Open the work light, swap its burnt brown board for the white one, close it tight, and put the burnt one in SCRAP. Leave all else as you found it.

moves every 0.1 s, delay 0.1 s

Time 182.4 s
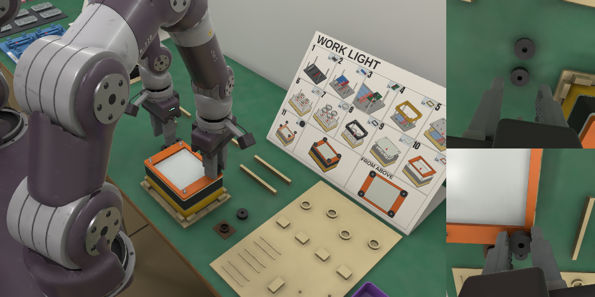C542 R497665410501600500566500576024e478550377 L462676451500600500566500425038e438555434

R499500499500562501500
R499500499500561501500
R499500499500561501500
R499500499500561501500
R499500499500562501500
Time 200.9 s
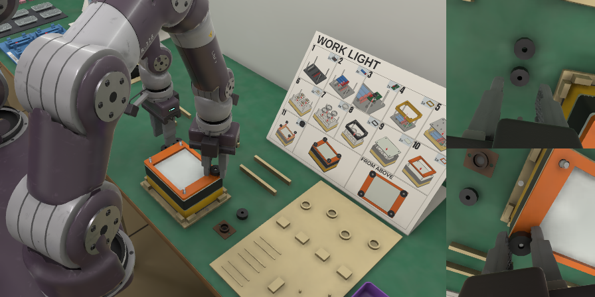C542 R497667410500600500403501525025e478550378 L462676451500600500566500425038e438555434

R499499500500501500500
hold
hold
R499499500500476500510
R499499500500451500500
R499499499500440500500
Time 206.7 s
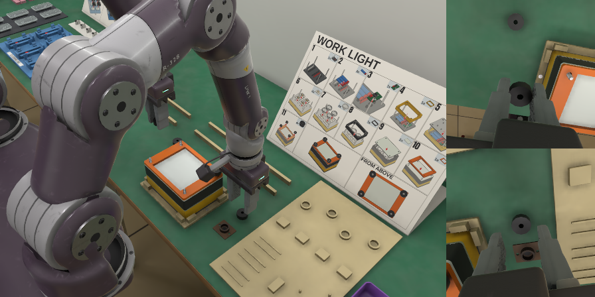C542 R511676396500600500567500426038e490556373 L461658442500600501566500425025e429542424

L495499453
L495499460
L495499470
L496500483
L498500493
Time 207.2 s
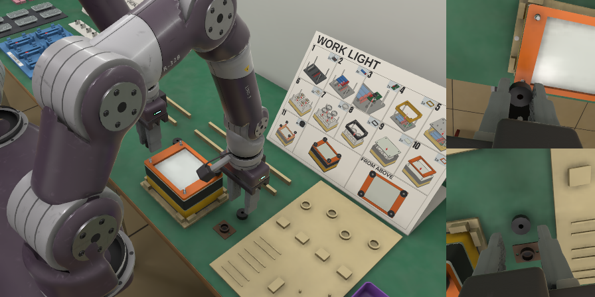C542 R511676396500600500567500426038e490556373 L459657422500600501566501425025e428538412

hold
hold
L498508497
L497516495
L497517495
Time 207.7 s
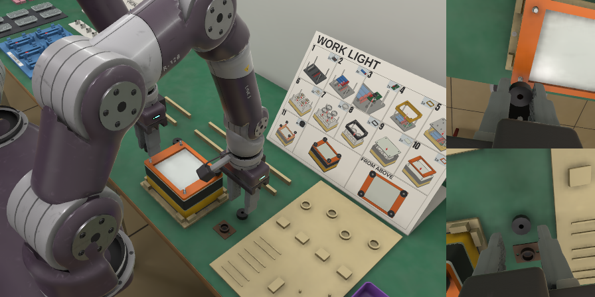C542 R511676396500600500567500426038e490556373 L458660421500600500566500425025e429539412

L498512497
L499506499
L499502500
hold
hold
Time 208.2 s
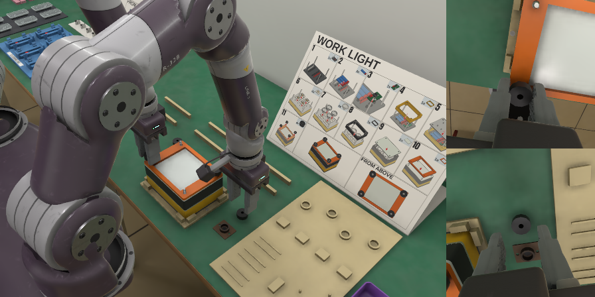C542 R511676396500600501567500426038e490556373 L458664420500600500566500425025e432542412

L499500500
L499498500
hold
L498499499
L499501499
L499502500
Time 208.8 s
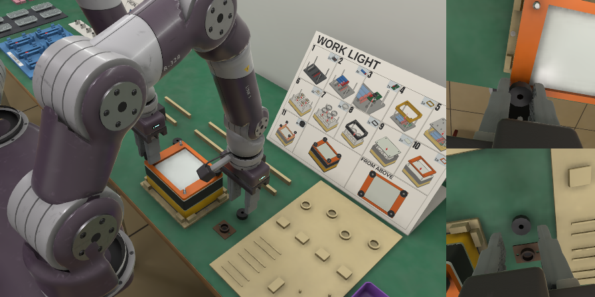C542 R511676396500600500567500426038e490556373 L458664420500600500566500425025e432542412

L500502500
hold
hold
hold
L499501499
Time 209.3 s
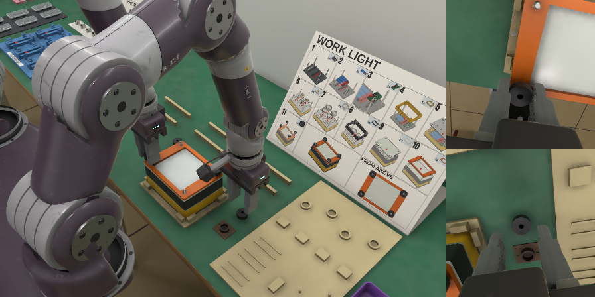C542 R511676396500600500567500426038e490556373 L458664420500600500566500425025e432542413

L499500499
L499501499
hold
L500501499
L500501499
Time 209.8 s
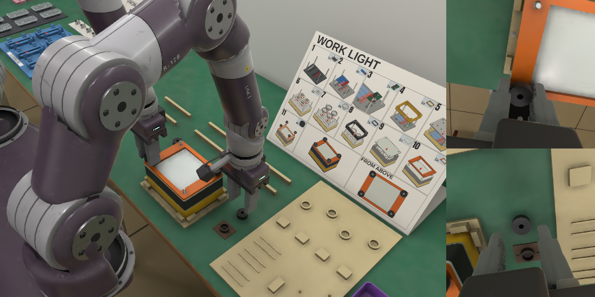C542 R511676396500600500567500426038e490556373 L458665420500600500566500425025e433543413

L499502499499500499500
hold
L499501499
hold
L500502499
L499503499500500500500
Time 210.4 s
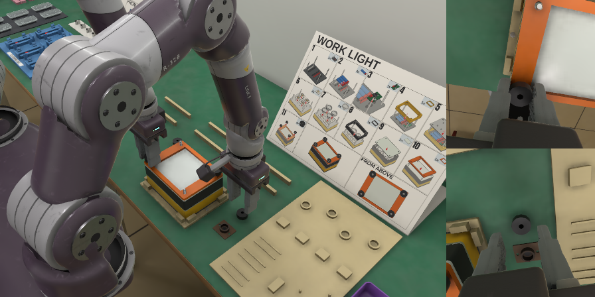C542 R511676396500600500567500426038e490556373 L458666420501600500566499425025e433543413

hold
L499502499
hold
L499501500
L499499499
hold
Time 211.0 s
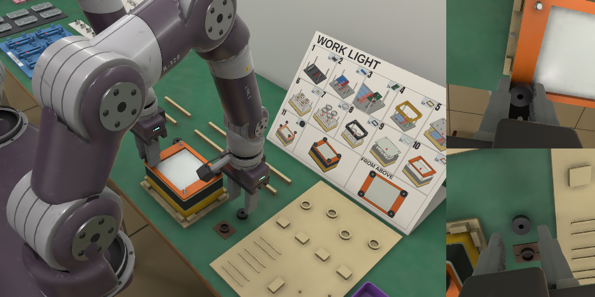C542 R511676396500600500567500426038e490556373 L458666420500600500566499425025e433543413

hold
hold
hold
L499499500500475500500
L499499500500450500500
L499500500499439500500
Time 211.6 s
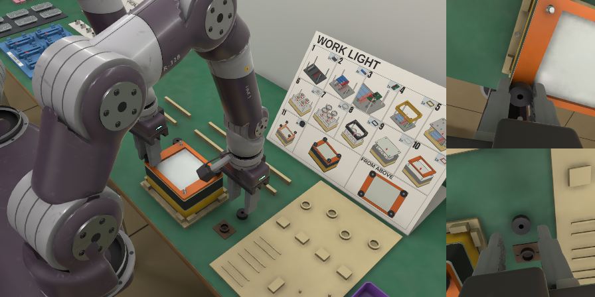C542 R511676396500600500567500426038e490556373 L458666420500600500582500443026e433543413

L499500499499438500500
L499500499499437500500
L499500500500437500500
L499499500500437499500
L499499500500438499500
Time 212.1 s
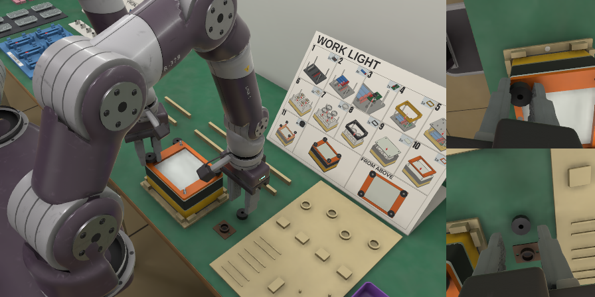C542 R511676396500600500567501426038e490556373 L458666421500600500588500548025e434543413

L499499500499437500500
L499499499499445500500
L499499499500486500500
L500499499501531500500
L500499499501554500500
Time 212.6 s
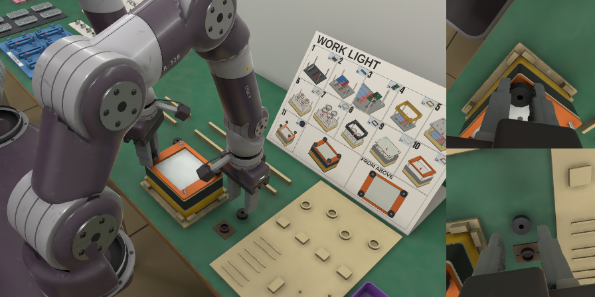C542 R511676396500600500567500426038e490556373 L458666421500600500539500592024e434543413

L500499499501559500490
L499499499501559499500
L499499499501559499500
L499499499501559500500
L500500499501559500500
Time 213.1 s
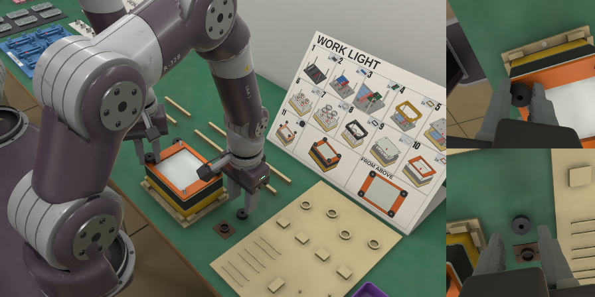C542 R511676396500600500567500426038e490556373 L458666421500600500599500510023e434543413

L499500499500559500500
L499499499500559499500
L499499499501559499500
L499499499501558499500
L499499499500558500500
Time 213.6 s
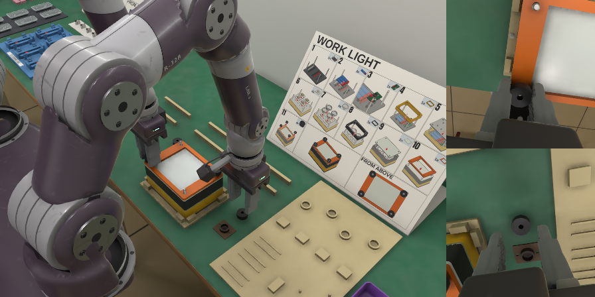C542 R511676396500600500567501426038e490556373 L458666421500600500556500417023e434543413

L498499499500559500500
L498499499501559500500
L498499499501559500500
L498499500501559500500
L498499500501559500500
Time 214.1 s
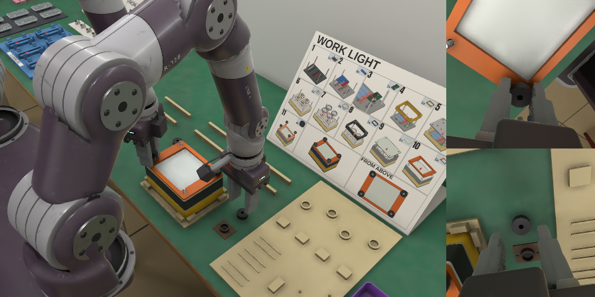C542 R511676396500600500567500426038e490556373 L458666420500600499454500411023e434543413

L498499500501559499500
L498499500501559499500
L499499500501559499500
L499499500501559499500
L499499500501559499500
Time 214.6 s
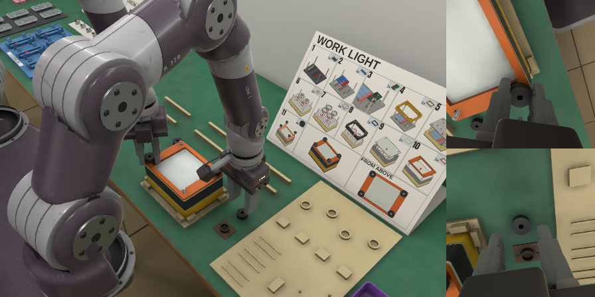C542 R511676396500600500567500426038e490556373 L458666420500600499400500499023e434543413

L499499500501558499500
L499499500501558499500
L499499500501551498511
L500499500500510499500
L500499500500466499500
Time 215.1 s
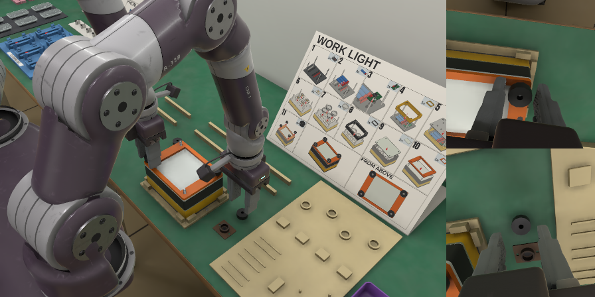C542 R511676396500600500567500426038e490556373 L458666420500600499437500578034e433543413

L500499500500443500500
L499499499500438500500
L499500499499438500500
L499500499499439500500
L499499500500439500500
